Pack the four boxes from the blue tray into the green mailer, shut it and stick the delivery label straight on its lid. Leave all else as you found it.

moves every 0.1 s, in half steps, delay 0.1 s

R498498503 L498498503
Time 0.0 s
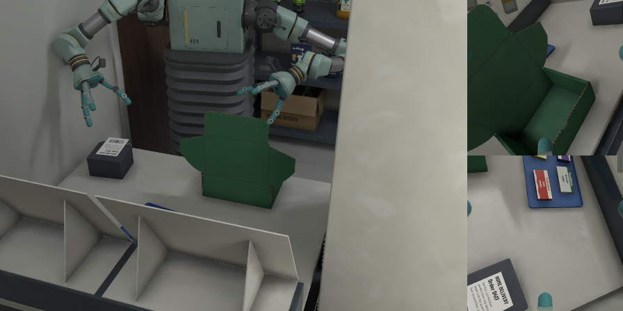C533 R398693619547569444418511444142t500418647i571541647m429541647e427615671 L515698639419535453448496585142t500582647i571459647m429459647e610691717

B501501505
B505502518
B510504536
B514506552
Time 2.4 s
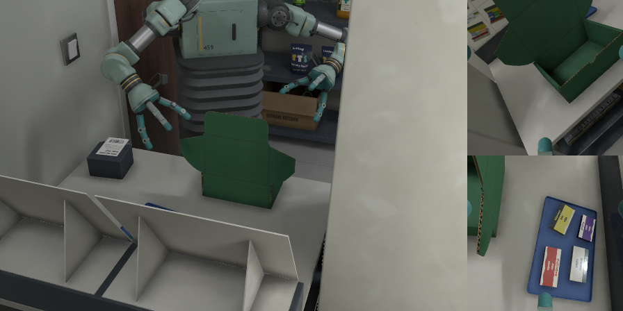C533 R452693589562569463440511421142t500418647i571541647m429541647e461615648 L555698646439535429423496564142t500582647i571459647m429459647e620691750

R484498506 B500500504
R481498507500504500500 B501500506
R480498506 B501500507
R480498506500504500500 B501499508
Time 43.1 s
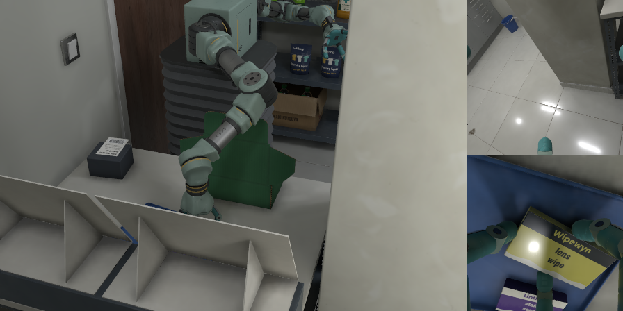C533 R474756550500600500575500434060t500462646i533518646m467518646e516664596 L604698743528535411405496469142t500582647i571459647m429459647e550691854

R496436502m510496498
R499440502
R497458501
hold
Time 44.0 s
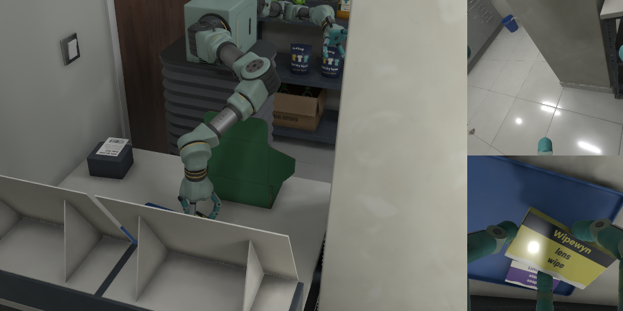C533 R474745551500600500575500434060t500462646i533518646m467519646e517656597 L604698743528535411405496469142t500582647i571459647m429459647e550691854

R510392521495490492500e514406519
R513372525494488491500e515384529
R515360529494488491500e512380534
R515356529494486491500e509378541
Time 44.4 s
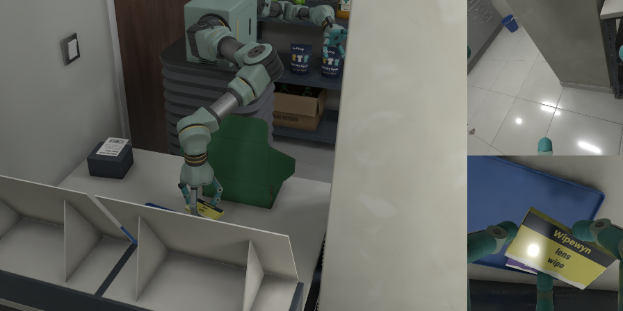C533 R475732553503600498578496437060t500462646i533518646m467519646e519644599 L604698743528535411405496469142t500582647i571459647m429459647e550691854

R514356530494486491500e508382548
R516358534494486491500e505384555
R517360544494486491500e504384564
R520366555494486491500
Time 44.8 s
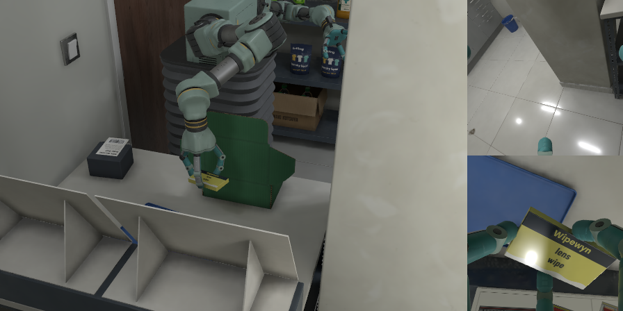C533 R478709557508600494582490444060t500462646i533518646m467519646e520624606 L604698743528535411405496469142t500582647i571459647m429459647e550691854

R522374571495486492500
R525384584502488494500
R528398598510490499500
R530410609519492503500e525434594
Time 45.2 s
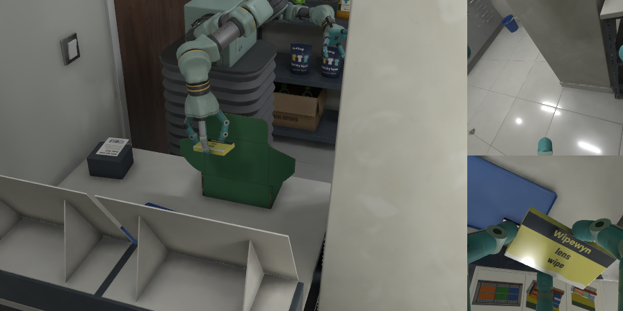C533 R482688567513599492586485451060t500462646i533518646m467519646e521607618 L604698743528535411405496469142t500582647i571459647m429459647e550691854

R532426617525494506500e530446595
R534440626526494507500e531456598
R533456630526496507500i490497498m511497498e536468596
R533472635526496507500e539480596
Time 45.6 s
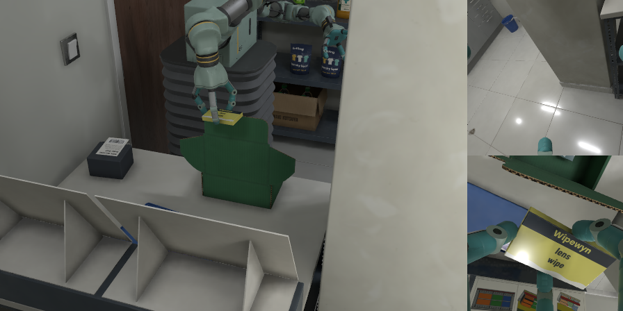C533 R488675585511599502588492453060t500462646i533518646m467519646e526597634 L604698744528535411405496469142t500582647i571459647m429459647e550691854

R536494634531494508500e544494584
R536520630531494508500e549512572
R536556611519490507500e562536559
R532590587505490508500e574558547
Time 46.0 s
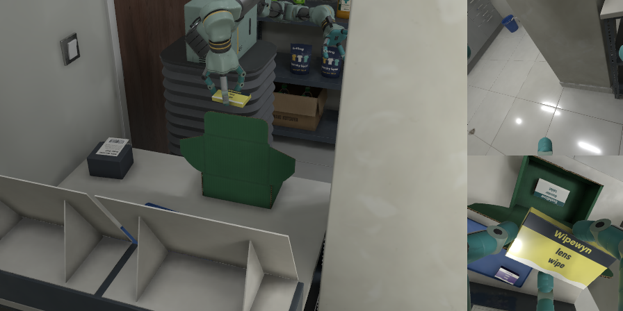C533 R494673607507598517589502455060t500463646i533519646m467519647e532594648 L604698744528535411405496469142t500582647i571459647m429459647e550691854

R526618552492488505500
R520634525486488503500
R512640500483488501500
R507642485482490503500
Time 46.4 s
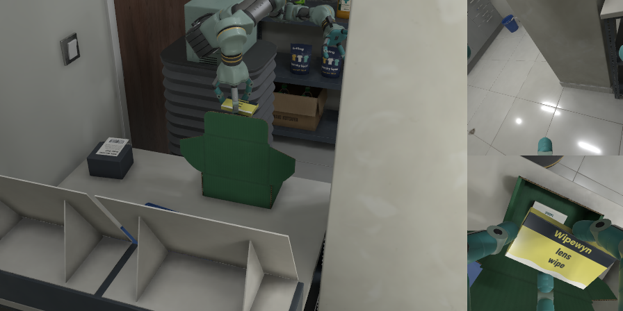C533 R499689618503599517592504461060t500463646i533519646m467520647e544605653 L604698744528535411405496469142t500582647i571459647m429459647e550691854

R504640479482492503500e551622464
R505640477483492501500
R507640478483492501500
R506638480483492501500
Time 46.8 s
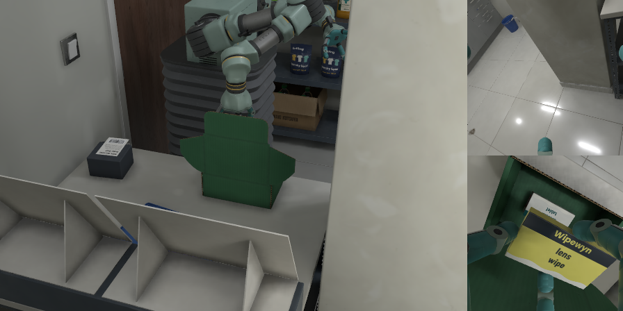C533 R501713615500600508594502465060t500463646i533519646m467520647e552624646 L604698744528535411405496469142t500582647i571459647m429459647e550691854

R502632485
R500622488e520630491
R499608494497498498500e510612492
R498594496e505594496 Le504500498
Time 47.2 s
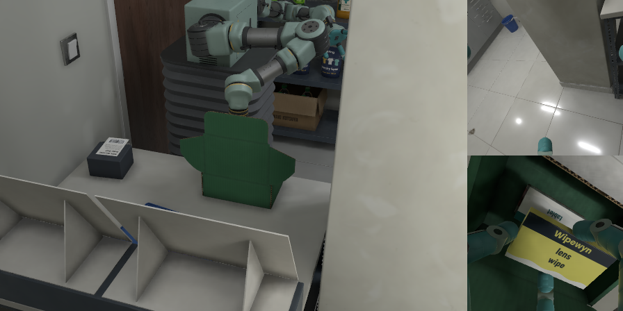C533 R502734613499600501595501469060t500463646i533519646m467520647e558647643 L604698744528535411405496469142t500582647i571459647m429459647e550691854

R497574501e502576501
R497554501t500504499i492497498m509497498e503558507
R497530501t500501500i497499500m503499500e503532507
Rt500499500i501500500m499500500e503516507
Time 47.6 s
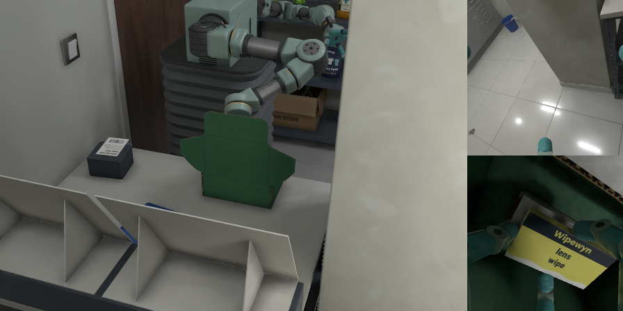C533 R502748612500600500595500469060t500463646i533519646m467520647e558661642 L604698744528535411405496469142t500582647i571459647m429459647e550691854

Rt500498500i502501500m498501500
Rt500497500i503502500m497502500
Rt500497500
Rt500497500
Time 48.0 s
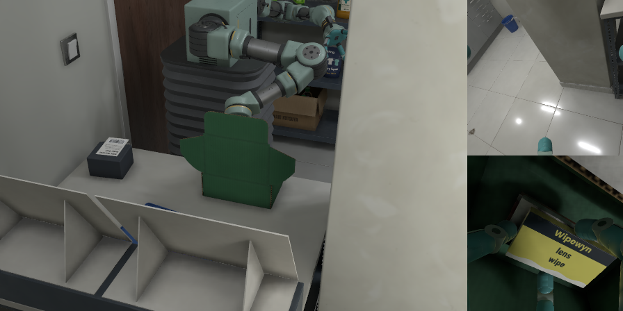C533 R502750612500600500595500469065t500461646i536520646m465521647e558663643 L604698744528535411405496469142t500582647i571459647m429459647e550691854

Rm499501500
Rt500498500m499500500
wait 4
R497500498
hold
R496500495
hold
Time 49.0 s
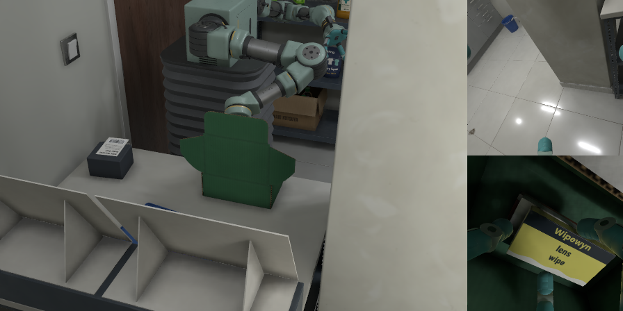C533 R502750612500600500595500469069t500457646i537521646m463521647e558663643 L604698744528535411405496469142t500582647i571459647m429459647e550691854

R497500498
hold
hold
R497462501
R500424500m501500500e501420503
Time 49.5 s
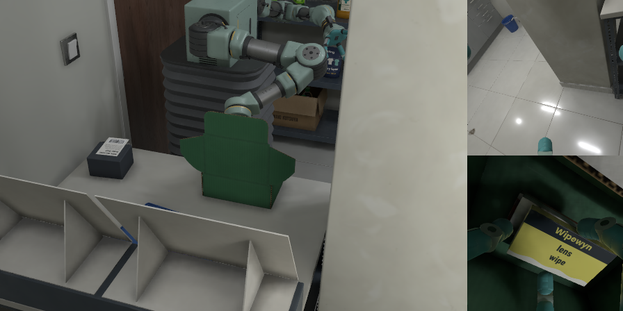C533 R502750612500600500595500469070t500457646i537521646m463521647e558663642 L604698744528535411405496469142t500582647i571459647m429459647e550691854

R512388496501500498500t500503500i495497499m505497499e501380513
R529376495502500494500t500501501i499499500m501499500e497362524
R558382491504502486500t500503500i496498499m504497499
R585396490506502480500t500500501i501501500m499501500
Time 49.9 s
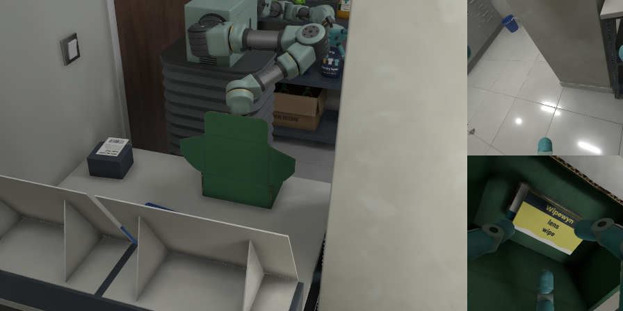C533 R505734612502600500595498469065t500459647i535520646m465520646e558648643 L604698744528535411405496469142t500582647i571459647m429459647e550691854

R606410487509504475500
R616418486510502473500t500499500i502501501
R618420482508504472500e483420541
R617420480509502470500m499500500
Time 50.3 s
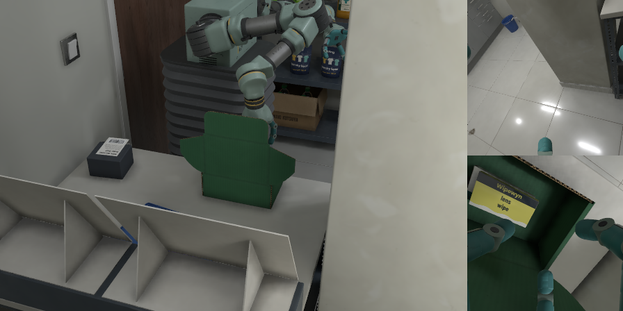C533 R522719610515599504594487467066t500459647i536521646m465521646e556630651 L604698744528535411405496469142t500582647i571459647m429459647e550691854

R614420470509504468500
R608420457510504466500
R596422435507504474500
R581426414504506483500
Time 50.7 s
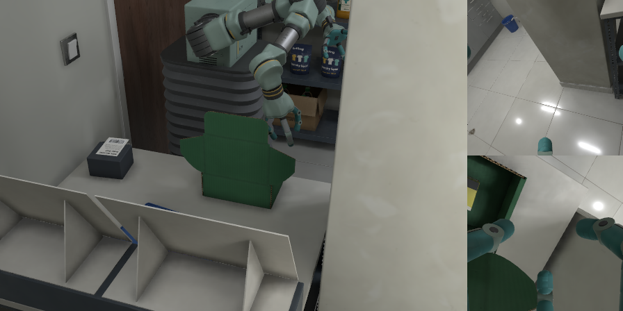C533 R541706605532595508589473464067t500458647i536521647m464520646e553619654 L604698744528535411405496469142t500582647i571459647m429459647e550691854

R555434391494508501500e488500466
R529446376489510517500e497520460
R500460365486510526500e497534448
R478472363483508530500e495542433
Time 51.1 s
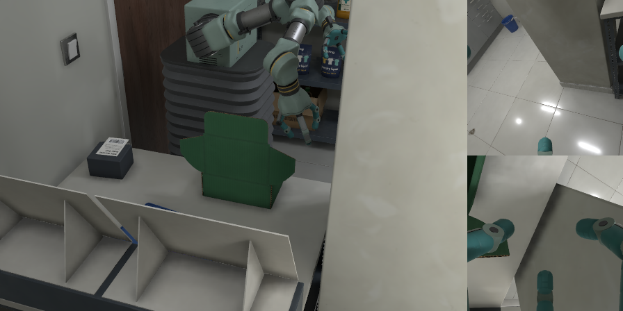C533 R550696588531595505588474461067t500458647i536521647m464520646e550617649 L604698744528535411405496469142t500582647i571459647m429459647e550691854

R456488363483508530500e488548421
R439500369485508528500
R423516378485508528500
R410528391486508526500
